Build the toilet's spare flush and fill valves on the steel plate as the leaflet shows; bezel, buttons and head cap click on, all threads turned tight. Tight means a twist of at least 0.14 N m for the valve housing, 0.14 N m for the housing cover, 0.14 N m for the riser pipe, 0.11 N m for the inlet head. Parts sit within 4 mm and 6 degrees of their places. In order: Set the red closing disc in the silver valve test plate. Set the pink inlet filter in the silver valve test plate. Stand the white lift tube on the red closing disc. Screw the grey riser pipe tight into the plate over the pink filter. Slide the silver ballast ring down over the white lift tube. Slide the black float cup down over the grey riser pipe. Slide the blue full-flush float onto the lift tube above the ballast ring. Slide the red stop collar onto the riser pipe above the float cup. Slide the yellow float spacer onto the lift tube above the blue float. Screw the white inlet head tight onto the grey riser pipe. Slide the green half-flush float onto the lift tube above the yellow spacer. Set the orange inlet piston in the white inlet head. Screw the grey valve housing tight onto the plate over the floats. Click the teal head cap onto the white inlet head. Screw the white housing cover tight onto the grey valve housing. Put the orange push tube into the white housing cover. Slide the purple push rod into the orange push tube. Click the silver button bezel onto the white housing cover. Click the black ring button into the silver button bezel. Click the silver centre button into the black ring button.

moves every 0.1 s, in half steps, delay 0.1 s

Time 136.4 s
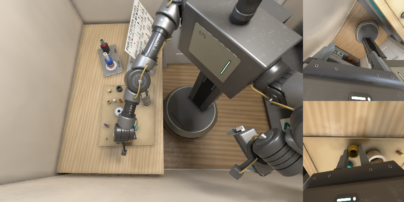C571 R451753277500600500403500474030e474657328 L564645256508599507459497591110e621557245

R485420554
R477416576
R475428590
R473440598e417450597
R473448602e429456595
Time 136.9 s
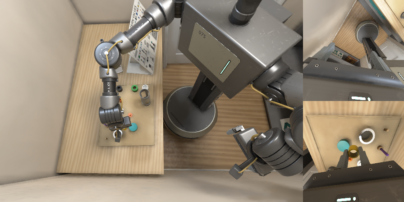C571 R445734294499600499403499474030e447641347 L564645256508599507459497591110e622557245

R470454608e437458599
R470458608
R468462610
R468466612e462462605
R468470612e472466606
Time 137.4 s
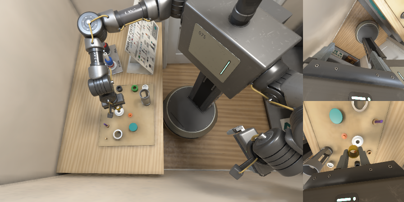C571 R438722321500600499403499474030e431630374 L564645256508599507459497591110e622558245

R470472612e478470608 Le500500500
R470474612
R466472610
R468480614
R468480612
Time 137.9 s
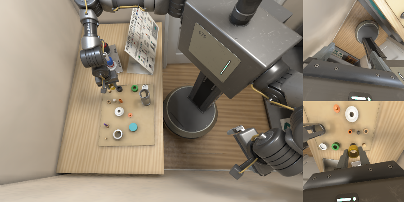C571 R429715350500600499403500474030e426623403 L564645256508599507459497591110e622557245

R468482614
R468482612e520490608
R468486614e527492604
R468490610e531498598
R466496612e535506595
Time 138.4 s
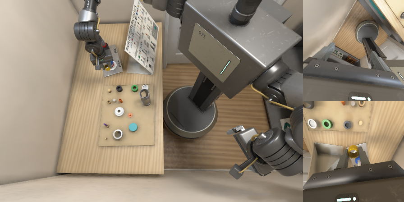C571 R421711380500600499403500474030e430621433 L564645256508599507459497591110e622558245

R466502612
R469512604
R475520590
R483526560
R492524530
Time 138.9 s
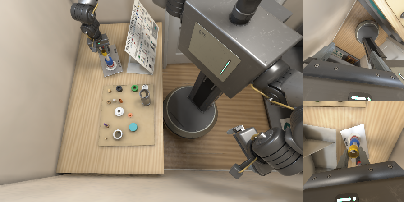C571 R413713406501600499403500474030e440624455 L564645256508599507459497591110e621557244

R496516510
hold
hold
hold
R500504500
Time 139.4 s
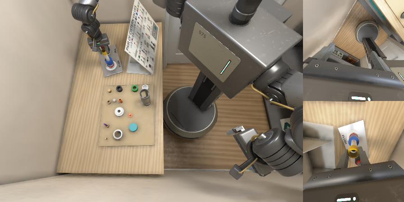C571 R412716408500600500403500474030e441626457 L564645256508599507459497591110e621557244

R498508500
R498512500
R500518500
R502534500
R500550500
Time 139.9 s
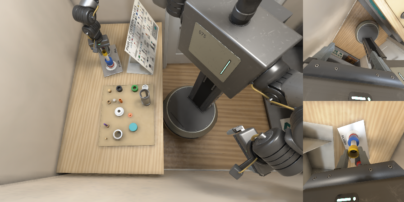C571 R412720408500600500403500474030e441627456 L564645256508599507459497591110e621557244

R500560502
R500560500
R500544500e492510488
R500526500500500502513
hold
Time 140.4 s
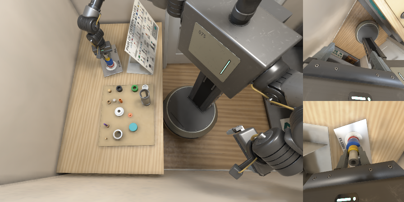C571 R412733408500600500403500474030e438631453 L564645256508599507459497591110e621557244

R502502500
hold
hold
hold
R500480500
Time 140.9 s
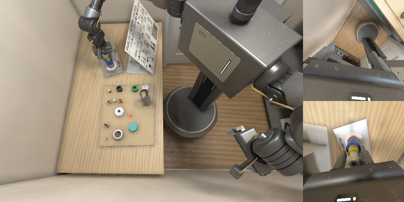C571 R412734408500600500403500474043e438631452 L564645256508599507459497591110e621557244

R500458500
R500430500
R504410496500500500512
R514410474500492500500
R529426450500482498500
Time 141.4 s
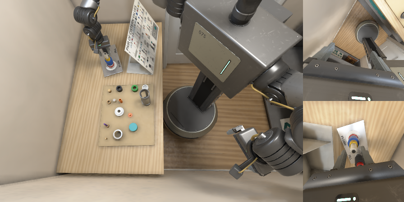C571 R413718407499600499403499474043e441627456 L564645256508599507459497591110e621557244

R545446429502462498500e479470460
R559464415502444500500e473468448
R569482413500432500500e471466434
R575492417500424498500e471468430
R579502425500418498500e471478428
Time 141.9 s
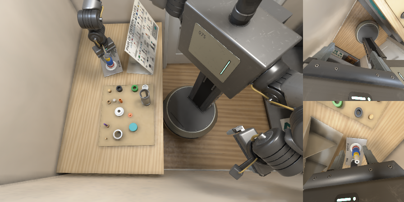C571 R427707388499600500424499435055e436619446 L564645256508599507459497591110e622557245

R579510435500418500500e475492424
R579518439500420500500e475498424
R579524445500420498500e479506416
R579530451500418498500e481516414
R579538457500418500500e483526410
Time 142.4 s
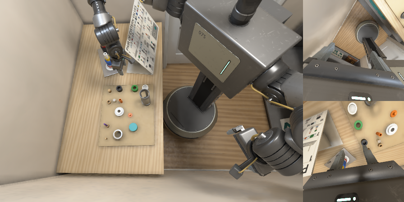C571 R447712372500600500489500401055e429617425 L564645256508599507459497591110e622557245

R581548461498420500500e487534406
R581558465498422498500
R578572473500422498500
R570586479500428500500
R554592485500442500500
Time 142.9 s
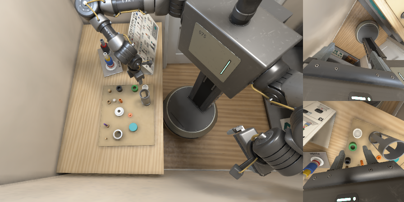C571 R468727363500600500558500418055e426628400 L564645256508599507459497591110e621557244

R536588493498456500500
R518566498498476500500
R506542502
R500520500
R500506500500500500500
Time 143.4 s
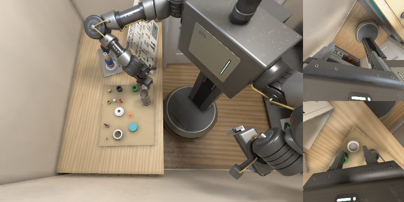C571 R475745361500600500577500437055e429647391 L564645256508599507459497591110e621557244

hold
hold
hold
R500512502
R500524502
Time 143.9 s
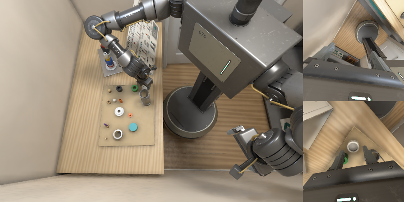C571 R475745361500600500578500437055e429648391 L564645256508599507459497591110e621557244

R500536502
R500540500
R502534500
R500520500
R500510500
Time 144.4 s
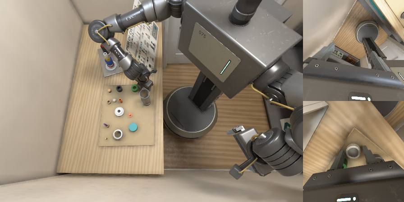C571 R475754361500600500578500437055e431655393 L564645256508599507459497591110e621557244

hold
hold
R500498500500500500475
hold
R500500500
hold
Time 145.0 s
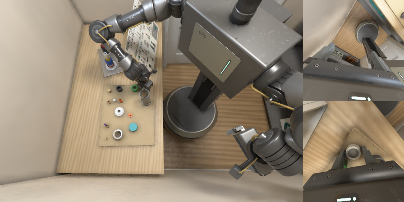C571 R475754361500600500578500437043e431656393 L564645256508599507459497591110e621557244

hold
hold
R500482500
R500458502
R500424500
R496400500
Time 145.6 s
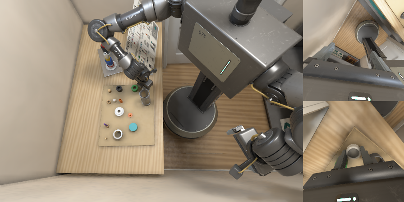C571 R475751361500600500578500437041e430653393 L564645256508599507459497591110e621557244

R480390504500496500500
R458394509502494500500
R436408517502488500500
R418422523500484500500e495416596
R408438533500482500500
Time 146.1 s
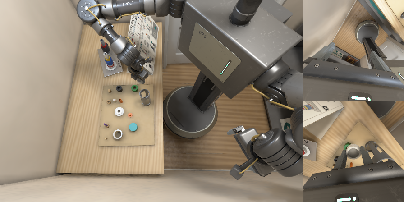C571 R467724363500600500580500441041e426631400 L564645256508599507459497591110e621557244

R405448541500480500500
R403458549500476500500
R401468557500474500500
R403476565502474500500
R409482571502474502500
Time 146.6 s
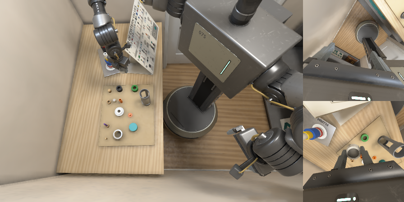C571 R442711374501600499591499458041e429620429 L564645256508599507459497591110e622557245

R415488577500474502500e529498576
R419492585500474502500e531500570
R427498589500474502500
R431502595500474502500
R439506599502476502500
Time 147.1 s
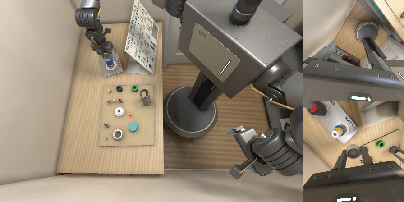C571 R420709395500600499598500480041e437621450 L564645256508599507459497591110e622557245

R447510603502476500500
R454516605502478500500
R460520607502482502500
R471524604502486502500
R479526594500488500500
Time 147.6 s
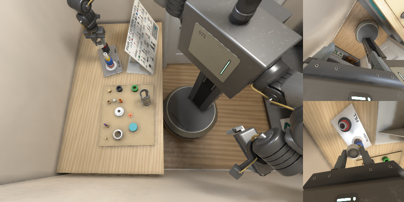C571 R406712422500600500600500499041e446625464 L564645256508599507459497591110e622557245

R487524566
R493520536
R500512514502500502500
hold
hold
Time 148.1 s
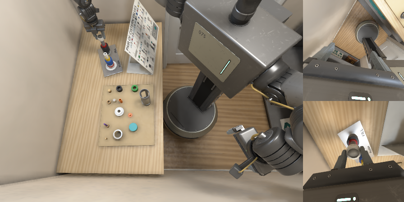C571 R403717437500600500600500505041e450628469 L564645256508599507459497591110e622557245

hold
hold
R496502498
R496506496
R498510496
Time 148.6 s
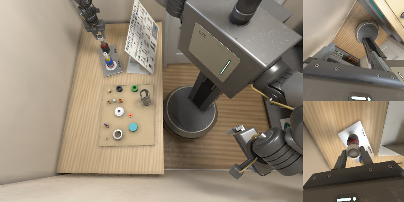C571 R403717437500600500600500505041e450628469 L564645256508599507459497591110e621557245

R500512498
R500510500
R500508500500502500500
R498504498500518500500
R498504500500542500500
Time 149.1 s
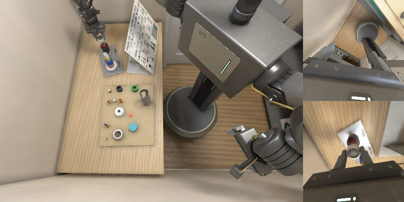C571 R403720436500600500600500504041e449629468 L564645256508599507459497591110e621557245

R498504500500578500500
R498504500500606500500e500498500
R498504500500620500500
R498504500500622500500
R498504500500624500500
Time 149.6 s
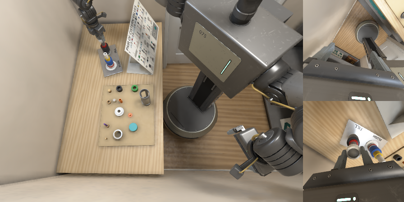C571 R403720437500600500577500437041e449629468 L564645256508599507459497591110e621557244

R498504500500624500500
R498504500500624500500
R498504500500622500500
R498504500500624500500e500496500 Le500502500
R498504500500624500500
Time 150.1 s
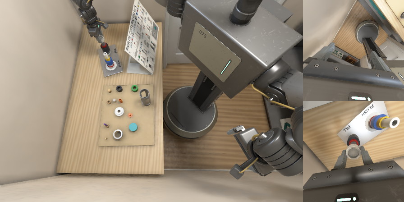C571 R403720437500600500478500402041e449630468 L564645256508599507459497591110e621557244

R500504500500624500500
R500504500500622500500
R500504500500624500500
R500504500500624500500
R500504500498624500500
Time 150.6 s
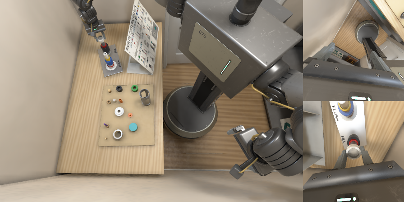C571 R403720437500600500403500477041e449630468 L564645256508599507459497591110e621557244

R500504500498624500500
R500504500500624500500
R500504498500624500500e498496498 Le500502500
R500504498498622500500
R500504498498622500500
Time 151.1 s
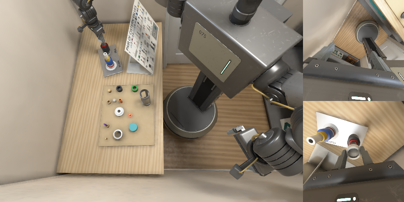C571 R403720437500600500437500577041e449630468 L564645256508599507459497591110e621557244

R500504498500624500500
R500504498500616500500
R500504500498574500500
R500504500498530500500
hold
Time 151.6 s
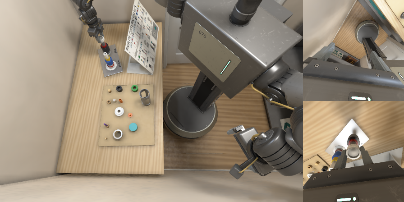C571 R403720437500600500527500596041e450630468 L564645256508599507459497591110e621557244

hold
R500500500500500500500
hold
hold
hold
R500500500500500500510
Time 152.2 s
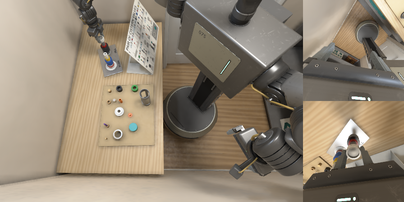C571 R403720437500600500530500595041e450630468 L564645256508599507459497591110e621557244

hold
hold
hold
R500500500500496500500
R500502500500460500500
R500504498500412500500
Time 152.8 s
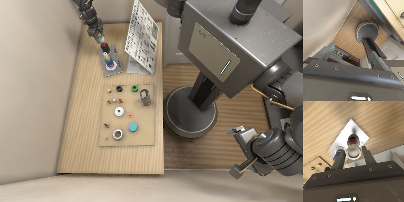C571 R403720437500600500529500596051e449630468 L564645256508599507459497591110e621557244

R500502500500386500500
R500500500500378500500
R502500500500378500500
R502500500500378500500
R500500500500376500500
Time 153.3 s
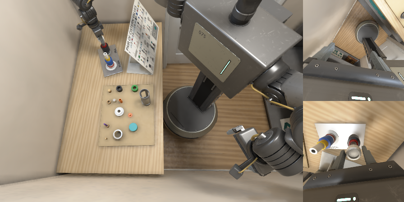C571 R403721436500600500439500579051e449631468 L564645256508599507459497591110e621557244

R500500500500376500500
R500500500500376500500e500494500
R500500500500378500500
R500498500500378500500
R500500500500378500500
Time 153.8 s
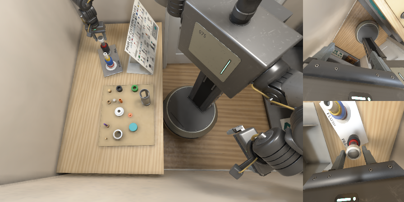C571 R403721436500600500402500479051e449630468 L564645256508599507459497591110e621557244

R500500500500378500500
R500500500500378500500
R500500500500376500500
R500500500500376500500
R500500500500376500500e500492502 Le500502500
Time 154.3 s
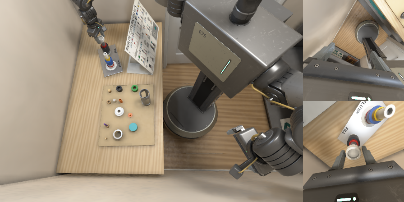C571 R403721436500600500475500403051e449630468 L564645256508599507459497591110e621557244

R500498500500376500500
R500498498498378500500
R502500500500378500500
R500500500500402500500
R500500500500430500479
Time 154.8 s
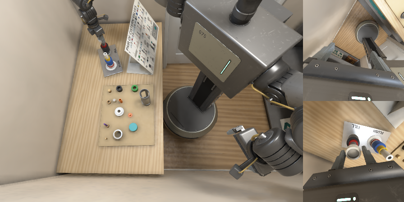C571 R403721436500600500576500435051e449629468 L564645256508599507459497591110e621557244

R500500500500464500500
R500500500500486500500
hold
R500500500500504500500
R500500500500538500500
